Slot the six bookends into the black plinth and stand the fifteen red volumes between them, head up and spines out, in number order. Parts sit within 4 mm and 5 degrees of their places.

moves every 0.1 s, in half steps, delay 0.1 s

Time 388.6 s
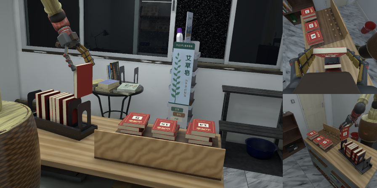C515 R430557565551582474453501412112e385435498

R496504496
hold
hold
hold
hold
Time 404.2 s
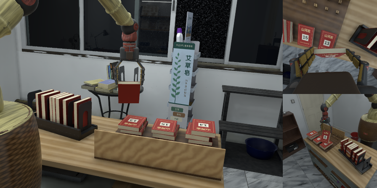C515 R485573573503600496401503487112e428450500

R424436501484460500500
R420442502484460500500
R414450502484462498500
R408456503484462498500
R406460503484462498500
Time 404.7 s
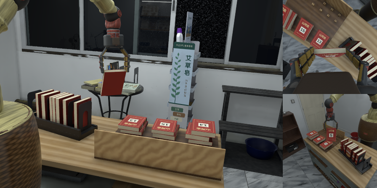C515 R465560574509598484411501455112e415443501

R406462503484460500500
R406464503484460500500
R406468503484462500500
R406472503484462500500
R408478503484462500500
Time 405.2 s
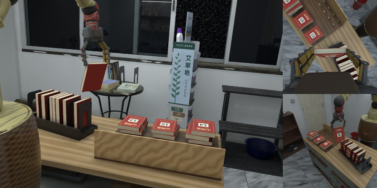C515 R442553576518595474431493428112e401439502

R410486503486464497500
R416492502486468497500
R426502501488472499500
R442506502490476501500
R460508500492482501500
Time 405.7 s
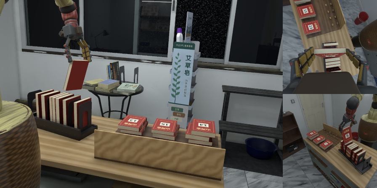C515 R422552577527591470453485413112e389439504

R476506498496488500500
R488504499
R496502496
R500498498500500502500
hold
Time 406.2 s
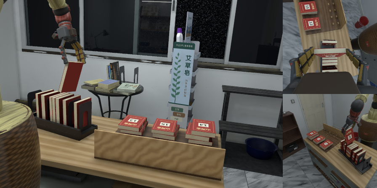C515 R418554577529591469458483411112e387439505

R502496498
hold
hold
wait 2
R506496495
hold
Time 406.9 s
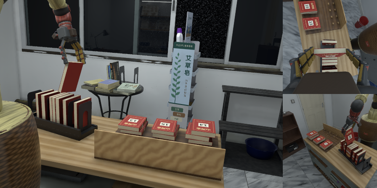C515 R418554577529591469458483411112e387439505

hold
hold
R502494496
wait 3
R502502496
R504508496500500498500
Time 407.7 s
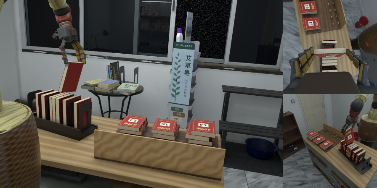C515 R419554577529591469458483411112e387439505

R503512494
R501510492502500498500
R505508491
R509506491
R513506491
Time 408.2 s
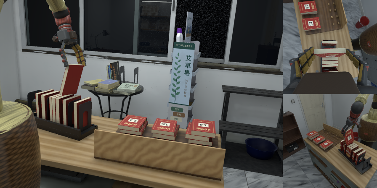C515 R419558576530591470458485411112e387440505

R509508493
R500510498497500494500
R486510505495500488500
R475512510490500483500
R469512513490500481500
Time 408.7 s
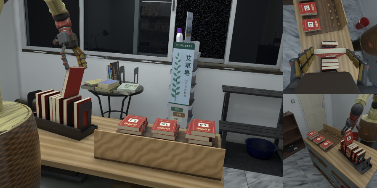C515 R419561576535588468457484411113e385443509

R479508508
R492500501498500496500
hold
hold
hold
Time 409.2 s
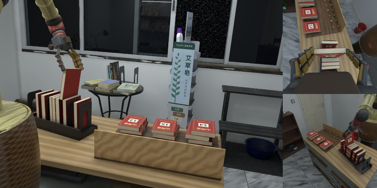C515 R415563578541584464456484412112e383446512

hold
R498498500500500498500
hold
R500502498500500498500
R498510498498500496500
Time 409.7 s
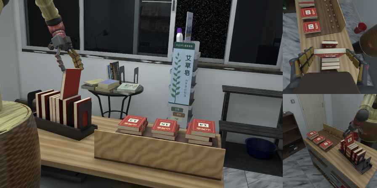C515 R415563578541584464456484412112e382447513

R494522501495500494500
R492536503495500494500
R492550503497500494500
R494562501497500494500
R498572496
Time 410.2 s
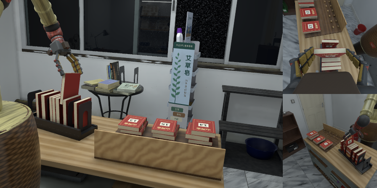C515 R413571579545581462455484412112e380453518

R500576496
R502574498
R502568498
R502558496
R502544496
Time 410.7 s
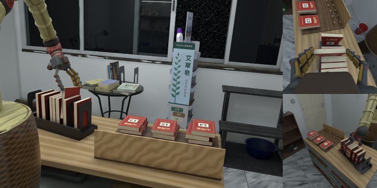C515 R413592579546580461455484412112e380466526

R502530496
R502518498
R502508498
R502502498
hold
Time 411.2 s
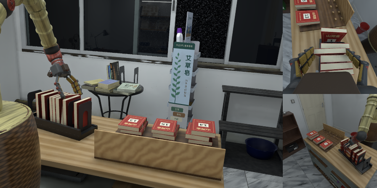C515 R413598579546580462455484412113e380469528

hold
R502498498500500500511
R502496498
hold
hold
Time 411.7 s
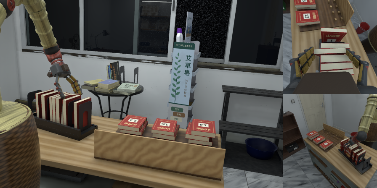C515 R413598579546580462455484412113e380469528

hold
R502496496
R499496492502500500500
R499496490
R496494484506500497500
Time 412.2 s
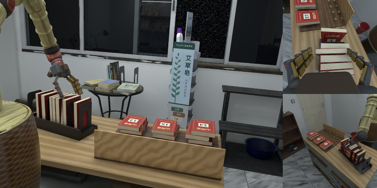C515 R413598579546580462455485412124e379468528

R496494482510500495500
R496492480513500493500
R496490482515500493500
R496490484515500493500
R497490488512500495500
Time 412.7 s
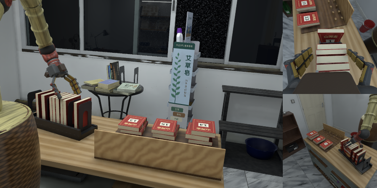C515 R411597575551581470454496411124e377461523

R499490492
R502486496
R506478497
R508470495498498504500
R511466493499494508500
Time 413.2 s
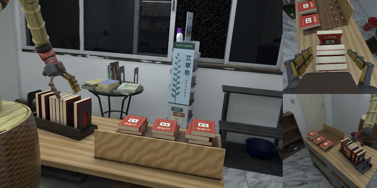C515 R411594574552581473454500411124e377458520

R519466490497490510500
R529468489493484515500
R535474487492480521500
R543480486492478525500
R549488483493476527500
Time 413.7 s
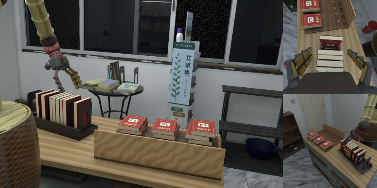C515 R417587572544586475467490406124e384450514

R551492483493474529500
R552494481495472531500
R554496481497472530500
R556498481501472530500
R558504480503472528500
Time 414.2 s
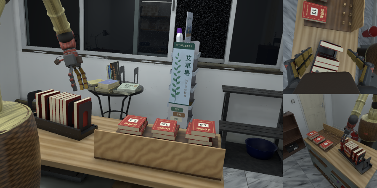C515 R428587569528593478491480402124e394446510

R560508480507470527500
R562512480510470525500
R566512480514470523500
R568514477516470519500
R568514477519470514500
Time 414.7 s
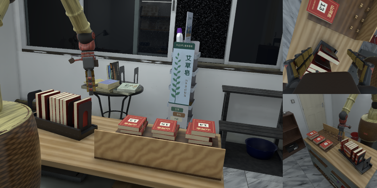C515 R443590564510599489520487403124e408444503

R566516478523470510500
R566516480527470506500
R564514480528472499500
R560514480529472493500
R551514483529474489500
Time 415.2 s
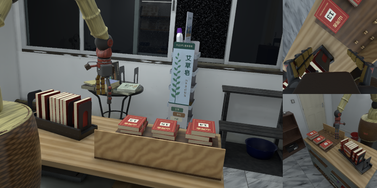C515 R461594559501599510545508411124e421444495

R543518486527478487500
R537518488525480486500
R533518489521480486500e527520487
R529518489521482484500
R525520492521482484500
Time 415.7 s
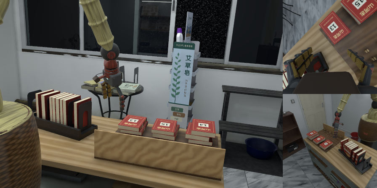C515 R472599557506594533563522425124e429446489

R523522490520482482500
R521522492520482480500
R523526490522480478500
R525528492524478474500
R527528491525478471500e488580459
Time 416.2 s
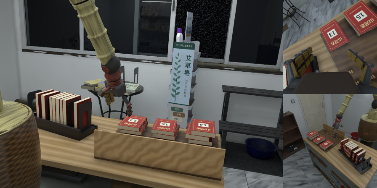C515 R480607554514585551578523442124e425465474

R526526494525478471500
R527528493523478470500
R526526496521476470500e508572477
R520522494521478472500
R520518494520482474500e528550497
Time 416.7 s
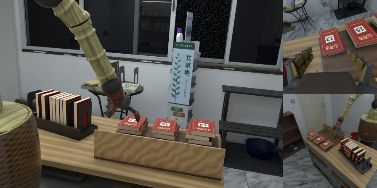C515 R486614553520571568591513460124e425479468

R516516495516486478500e528540503
R512510497510488483500e531526509
R506508497507492487500e523520506
R502500498505494491500
hold
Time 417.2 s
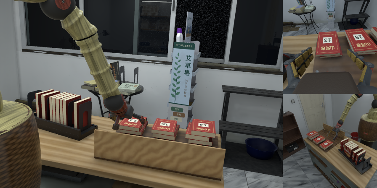C515 R491619552522558578596501473124e432487468

hold
hold
hold
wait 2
R496496500
R494496501
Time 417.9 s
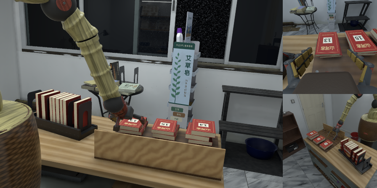C515 R491619552521558579596500474124e432487467

hold
hold
hold
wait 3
R496502500500500500504
R494510503
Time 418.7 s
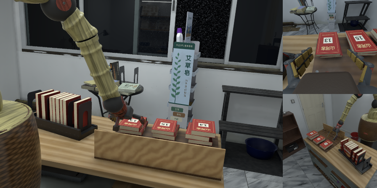C515 R490619552521558579596500474124e432487468

R493524507
R493532511
R494536517e510536523
R496534522502502498500e513536527
R500528524
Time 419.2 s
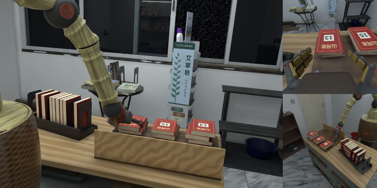C515 R489627556522557579596500473128e434495472

R502518522
R504506516500500500500
R499504508
R498500504
hold
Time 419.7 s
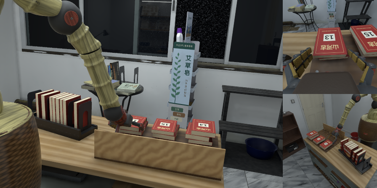C515 R490631560522557579596500473128e435498475

hold
hold
R498496498500500500460
R498496498500500500460
R498496498500500500460
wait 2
R498496498500500500460
